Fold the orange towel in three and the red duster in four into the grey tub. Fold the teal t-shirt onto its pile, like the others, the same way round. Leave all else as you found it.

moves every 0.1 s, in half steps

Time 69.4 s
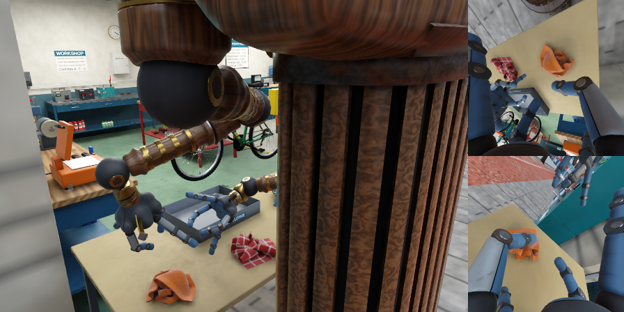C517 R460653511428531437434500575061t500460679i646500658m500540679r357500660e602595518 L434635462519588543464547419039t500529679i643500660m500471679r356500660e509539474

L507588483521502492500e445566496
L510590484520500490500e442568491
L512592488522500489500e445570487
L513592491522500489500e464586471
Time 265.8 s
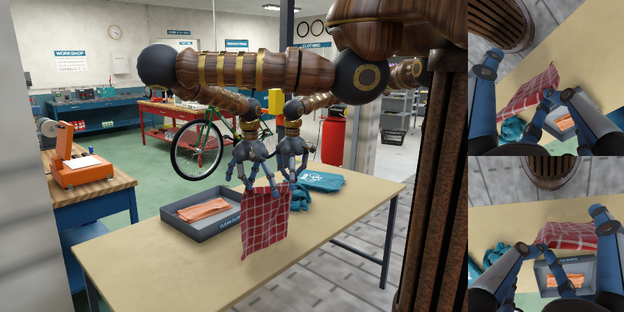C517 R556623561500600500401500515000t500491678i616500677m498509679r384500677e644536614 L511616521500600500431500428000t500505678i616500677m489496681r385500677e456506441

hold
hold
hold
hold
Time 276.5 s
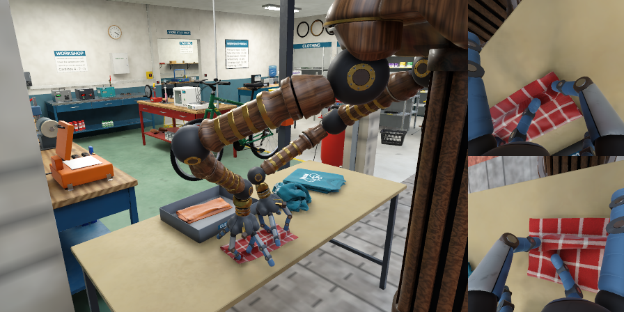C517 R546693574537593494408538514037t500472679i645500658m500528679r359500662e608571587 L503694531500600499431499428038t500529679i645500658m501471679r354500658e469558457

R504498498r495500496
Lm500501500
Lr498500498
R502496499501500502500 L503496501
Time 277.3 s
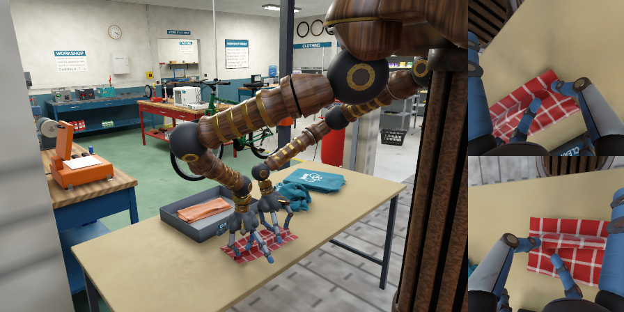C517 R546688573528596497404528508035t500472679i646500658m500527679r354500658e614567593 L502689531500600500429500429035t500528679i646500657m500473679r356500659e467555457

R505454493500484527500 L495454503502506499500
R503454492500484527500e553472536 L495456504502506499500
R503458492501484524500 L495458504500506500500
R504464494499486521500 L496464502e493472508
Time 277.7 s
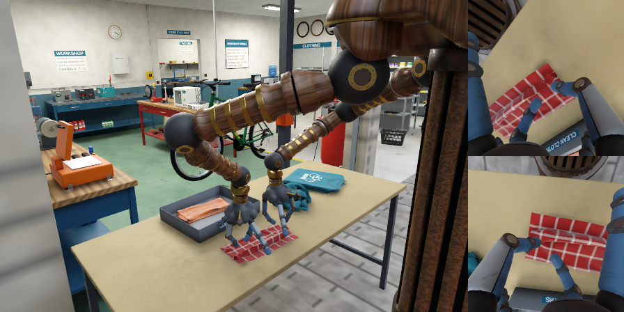C517 R546679571509600500400509495035t500472679i646500658m500527679r354500658e627560602 L501680532500600500426500433035t500528679i646500657m500473679r356500659e464548455

R503472496499490516500 L496472500500502500500
R502480495499492512500 L498480501500504500500
hold
hold
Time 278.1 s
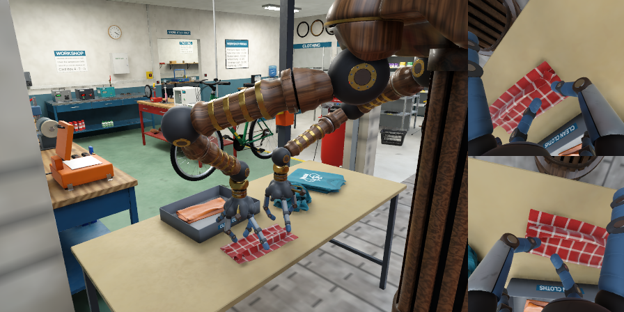C517 R546674570499600500401499489035t500472679i646500658m500527679r354500658e633558604 L500675532500600500424500434035t500528679i646500657m500473679r356500659e463545455

hold
R502498499
hold
hold
R503498501500498500500t500497500m500503500 L503500501500492500500t500502500m500498500
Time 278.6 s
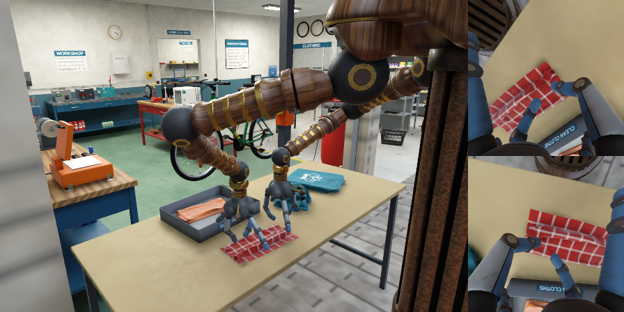C517 R546674570500600500401500489035t500472679i646500658m500527679r354500658e633558604 L500676532500600500424500434035t500528679i646500657m500473679r356500659e463545455

R505498502500496500500t500491500m500509500 L503502505500482500500
R508498503500492500500t500491500m500510500 L502506508500472500500m500498500
R509498505500490500500 L503508510500466500500
R509496505500490500500 L504510509500466500500
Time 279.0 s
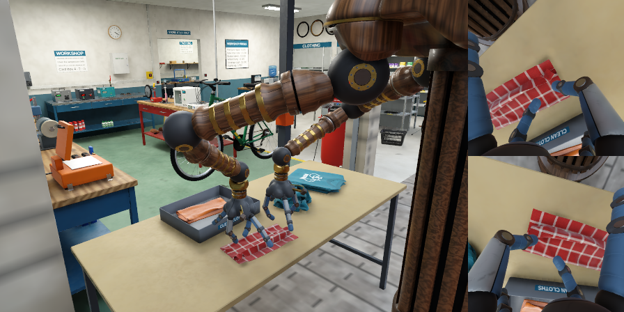C517 R547674571500600500401500484053t500464679i646500658m500536679r354500658e634557605 L501677534501600500439500421039t500529679i646500657m500471679r356500659e464549455

R511496504500490500500 L503508510500466500500e510522506
R511496504500490500500 L504508509501464502500e510522506
R510496502500490500500 L504510509501464502500e510522506
R510496502500490500500 L504512507500466500500
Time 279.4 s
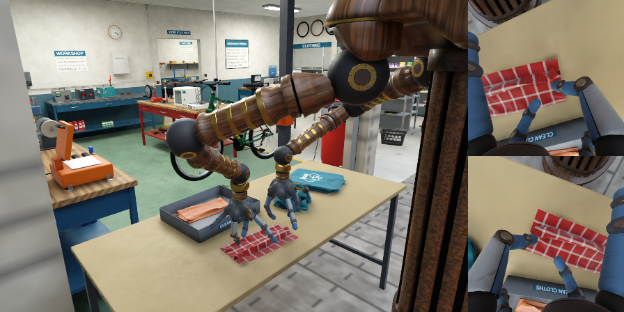C517 R549674572500600500403500476055t500463679i646500658m500537679r354500658e635556606 L501680537500600500463500407039t500529679i646500657m500471679r356500659e466553455

R510496502500492500500 L504510507500466500500
R508496503500490500500 L504510507500466500500
R509496505502490499500 L504512507500466500500
R511496504502490499500 L503512505501466502500
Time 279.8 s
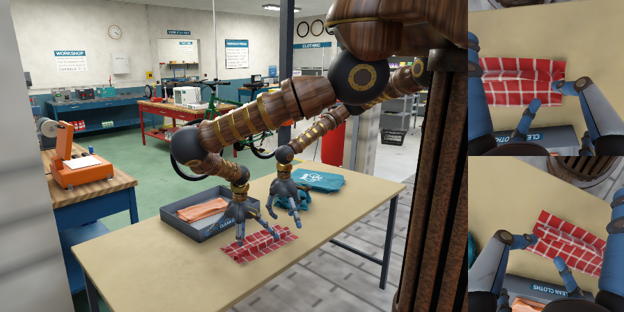C517 R550673573500600500405500469055t500463679i646500658m500537679r354500658e636554607 L501682538501600499489500401039t500530679i646500657m500471679r356500659e468559455

R512496501500488500500 L503510505501466502500
R512496501500488500500e497488504 L504510505500464500500e513522503
R510494502500488500500 L503512505500464500500e512520505
R510494502500488500500 L503512505501466502500
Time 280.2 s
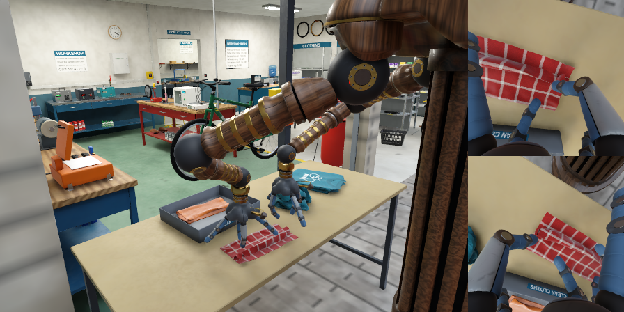C517 R552672574500600500408500460055t500463679i646500658m500537679r354500658e637551608 L502685540500600499517499401039t500530679i646500657m500471679r356500659e471564454

R510496502500488500500 L503514505501466502500
R510496502500488500500 L504516503500466500500
R511498504500490500500 L504518500502470499500
R509498505500492500500 L502520499503482501500
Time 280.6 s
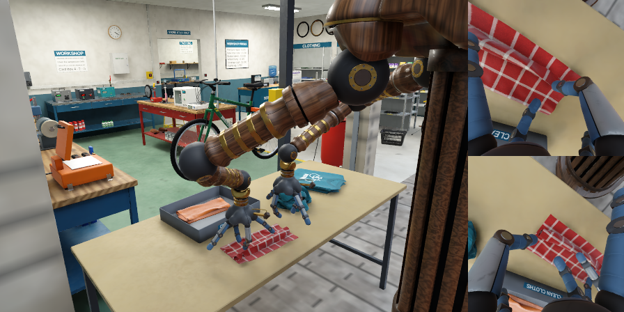C517 R554672575500600500412500452055t500463679i646500658m500537679r354500658e638550609 L502689541500600500541500409039t500530679i646500657m500471679r356500659e473570453

R506498504500494500500 L501524497
R505498502500496500500 L502520499e509506513
R504498500500496500500 L502516499
hold
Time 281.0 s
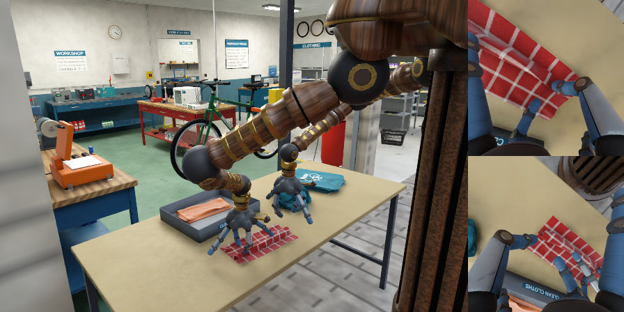C517 R555672576500600500414500448055t500463679i646500658m500537679r354500658e639549609 L502694541500600500543500410039t500530679i646500657m500471679r356500659e475572454

hold
hold
hold
hold
L502500499
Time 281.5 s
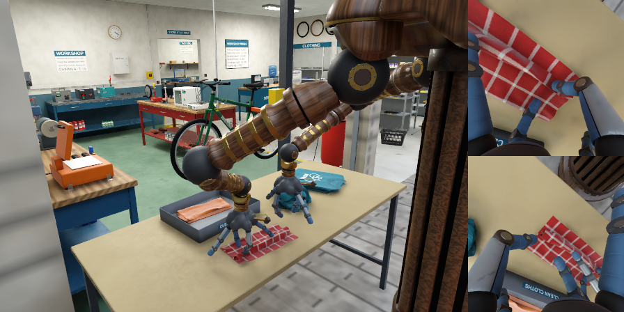C517 R555672576500600500414500448055t500463679i646500658m500537679r354500658e639549609 L502694541500600500543500410039t500530679i646500657m500471679r356500659e475572454

hold
L502500499
hold
L501500497
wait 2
L502500499
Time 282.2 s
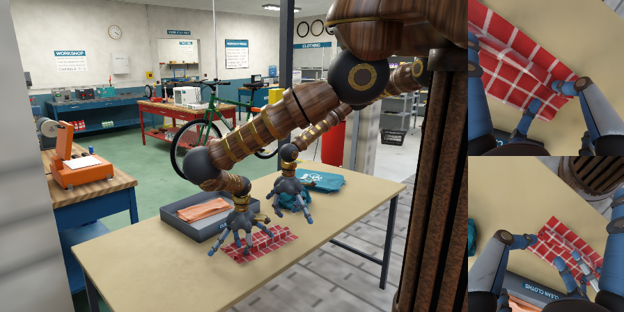C517 R555672576500600500414500448055t500463679i646500658m500537679r354500658e639549609 L502695541500600500543500410039t500530679i646500657m500471679r356500659e475573454

hold
hold
hold
L499502498
L499506498
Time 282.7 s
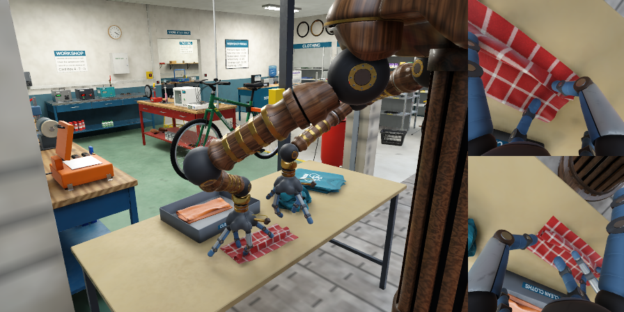C517 R555672576500600500414500448055t500463679i646500658m500537679r354500658e639549609 L502695541500600500543500410039t500530679i646500657m500471679r356500659e476573454

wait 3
L502500499t500501500
hold
hold
L501502497
hold
L502500499500500500500
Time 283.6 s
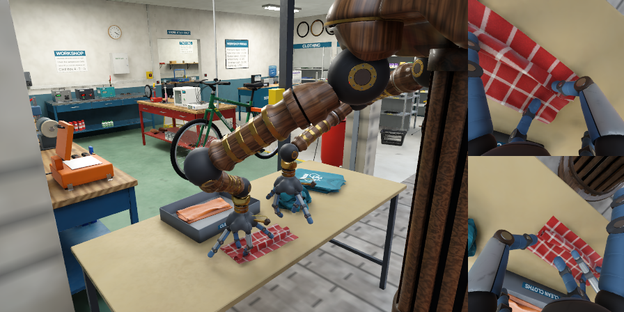C517 R555672576500600500414500448055t500463679i646500658m500537679r354500658e639549609 L502696541500600500543500410039t500529678i646500657m500471679r356500659e476573454

L502500499
hold
hold
L503500496t500508501m500494500
L504500494t500516501m500488500
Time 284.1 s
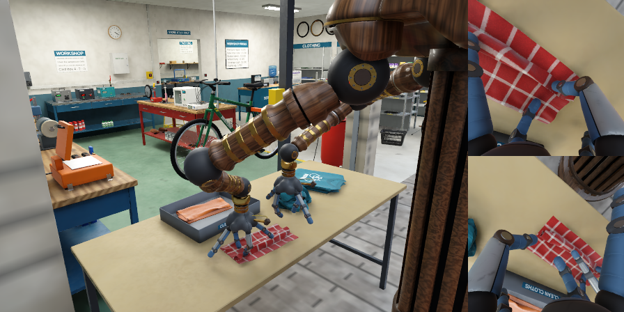C517 R555672576500600500414500448055t500463679i646500658m500537679r354500658e639549609 L502696541500600500543500410041t500530678i646500657m500470679r356500659e476573454

L505500491t500520501m500487500
L505500491t500517500m500490500
L505500491t500511500
L503500492
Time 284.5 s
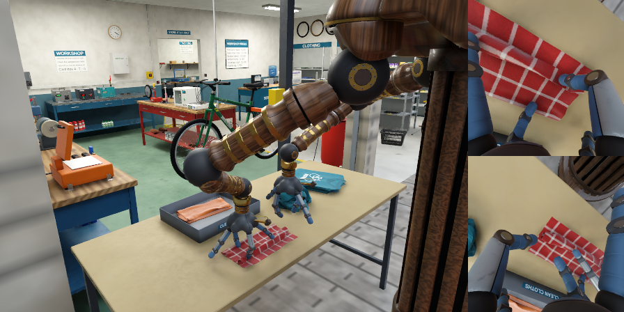C517 R555672576500600500414500448055t500463679i646500658m500537679r354500658e639549609 L503696540500600500543500410074t500550678i646500657m500457679r356500659e476574453

L504500494t500502500m500504499r498500498
L505500493t500486496i496500504m500521492r501500501
L505500491t500474491i493500506m500535484r505500504
L504500494t500470488i492500506m500537480r508500506
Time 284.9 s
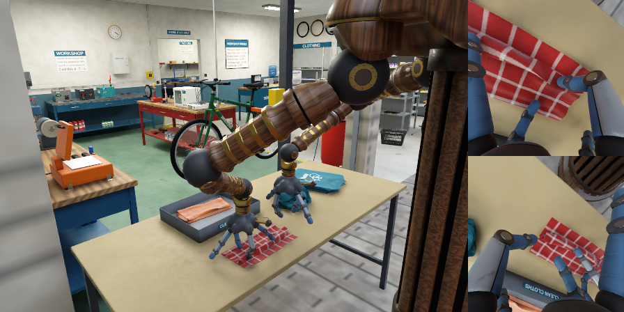C517 R555672576500600500414500448055t500463679i646500658m500537679r354500658e639549609 L503696538500600500543500410044t500538675i643500660m500475672r358500661e476574452

L503498496t500506504i503500497m500482507r496500496
Li506500495m500469514r493500494
hold
hold
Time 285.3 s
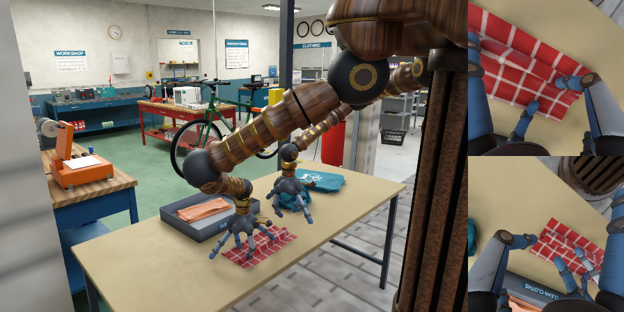C517 R555672576500600500414500448055t500463679i646500658m500537679r354500658e639549609 L504696538500600500543500410061t500541678i645500658m500461678r355500658e476574451

Lt500502500
hold
Lt500503500
Lt500503500
hold
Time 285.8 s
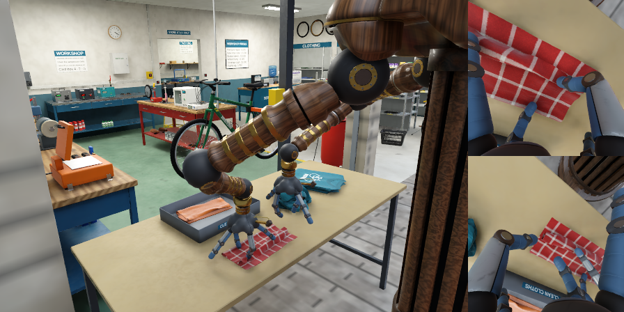C517 R555672576500600500414500448055t500463679i646500658m500537679r354500658e639549609 L504696538500600500543500410066t500543678i646500657m500457679r354500658e476574451

L501502497497500499500m500499500
L502502499495500498500
L502502499t500501501
L501504497497500499500
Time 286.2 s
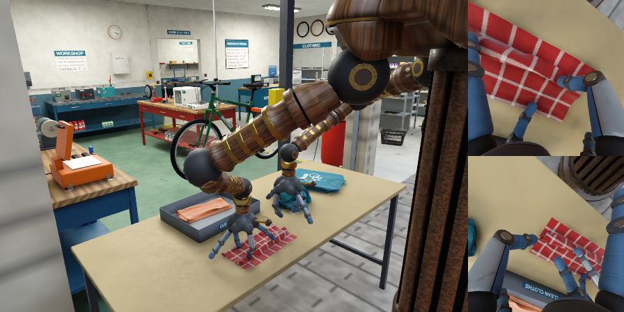C517 R555672576500600500414500448055t500463679i646500658m500537679r354500658e639549609 L504696538501600498543498410067t500545678i646500657m500457678r354500658e476574453

Lt500500501m501498501
hold
L502506495t500499501m500497501
hold
hold
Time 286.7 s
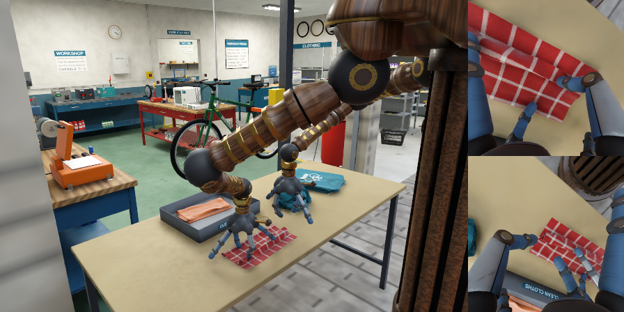C517 R555672576500600500414500448055t500463679i646500658m500537679r354500658e639549609 L504696538501600498543498410066t500543679i646500657m500457678r354500658e476574453

L501506497m501497502
Lt500501501
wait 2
Lt500501500m501496502
Lt500503500m501494502
L504506494t500510500m501487502
L505506491t500517500m501479502
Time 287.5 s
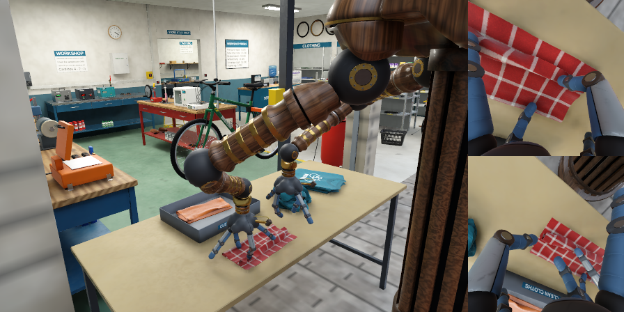C517 R555672576500600500414500448055t500463679i646500658m500537679r354500658e639549609 L504696538501600498543498410073t500548679i646500657m500455678r354500658e476574453

L504506489t500519500m501476502
L505504491t500515499m501476502
L505506491t500504500m500480502
L503506492t500499500m500492501
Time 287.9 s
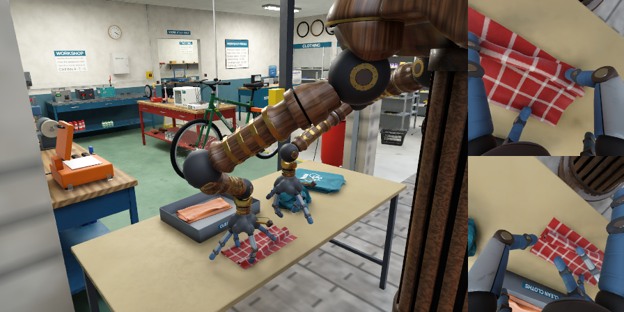C517 R555672576500600500414500448055t500463679i646500658m500537679r354500658e639549609 L504696536501600499543498410106t500564679i646500657m501438678r354500658e476574451

L503506492t500487498i496500503m499517497r504500503
L503506492t500476494i493500506m499536490r507500506
L506504490t500469490i492500506m499548482r508500506
R502498499 L505500491t500478493i492500506m500533488r508500506
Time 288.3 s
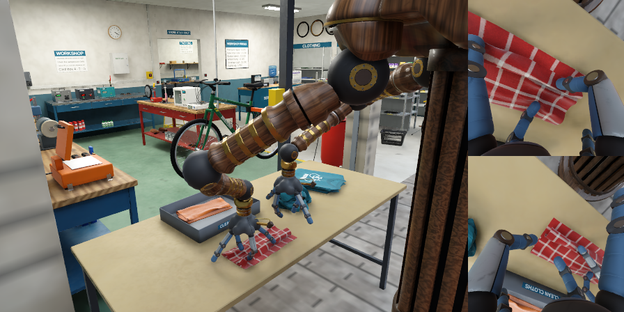C517 R555672576500600500414500448055t500463679i646500658m500537679r354500658e639549609 L505697535501600498543497410040t500536671i639500663m500476667r361500663e476575451

L504498494t500491499i492500506m500512499r508500506
Lt500502504i492500505m500495508r508500505
Lt500505506i492500505m500489510r508500505
Lt500503504i492500505m500492507r508500505
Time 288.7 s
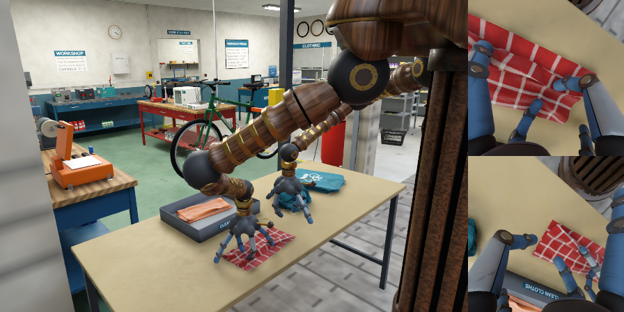C517 R555672576500600500414500448055t500463679i646500658m500537679r354500658e639549609 L505697535501600497543497410040t500535675i629500669m500475673r371500670e476575450

Lt500497502i492500505m500501503r508500505
Lt500488497m500516494
Lt500476490i495500503m500533482r504500502
Lt500483492i494500503m500523487r505500502
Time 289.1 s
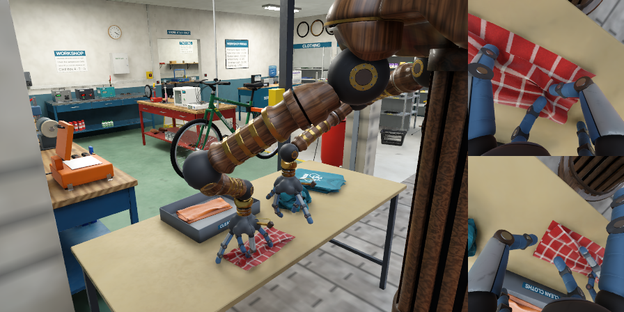C517 R555672576500600500414500448055t500463679i646500658m500537679r354500658e639549609 L505697535501600497543497410002t500517670i623500674m500495665r378500674e476574450

Lt500495498i493500503m500506498r506500503
Lt500505505i494500503m500491509r506500503
Lt500508506m500487510
Lt500505505i497500502m500491508
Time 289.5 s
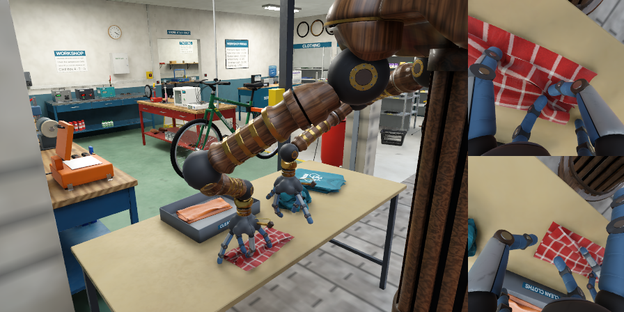C517 R555672576500600500414500448055t500463679i646500658m500537679r354500658e639549609 L505697535501600497543497410012t500520674i618500676m500489672r384500677e476575450

Lt500500503m500497505
Lt500498502i501500500m500500503r498500499
Lt500499502i504500498m500501502r494500497
Lt500501502i508500495m500499502r490500495
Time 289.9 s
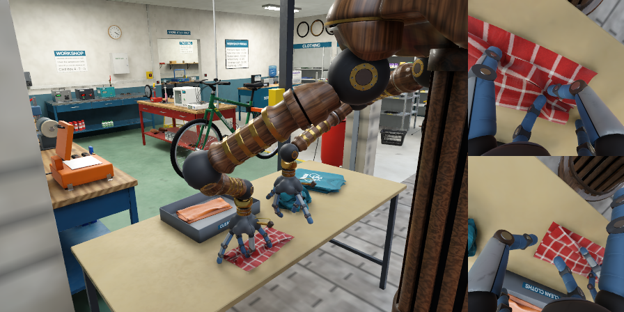C517 R555672576500600500414500448055t500463679i646500658m500537679r354500658e639549609 L505697535501600497543497410010t500517676i620500676m500487676r381500676e476574450

Lt500503502i511500494r488500494
Li511500493m500498501r489500493
Li510500494m500498501r490500494
Li509500494r491500494
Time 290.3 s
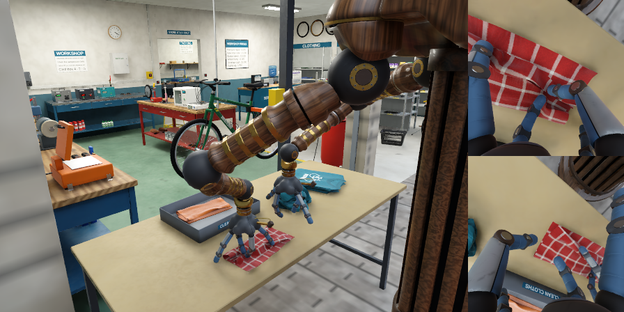C517 R555672576500600500414500448055t500463679i646500658m500537679r354500658e639549609 L505697535501600497543497410011t500518676i632500668m500487677r367500668e476574450

Li507500495r493500495
L501492497t500509503i505500496m500491503r495500496
L501478497t500529505i506500495m500469505r494500495
L502468499t500545503i508500494m500457503r492500494
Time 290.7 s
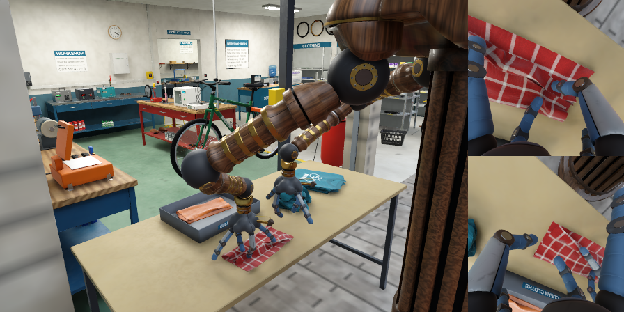C517 R555672576500600500414500448055t500463679i646500658m500537679r354500658e639549609 L505694535501600497543497410047t500536681i640500662m500470680r360500662e475574450

L502466499t500543499i507500495m500457500r493500494
L501474497i505500496m500466498
L501488497e496492506
Lr495500496e498494510
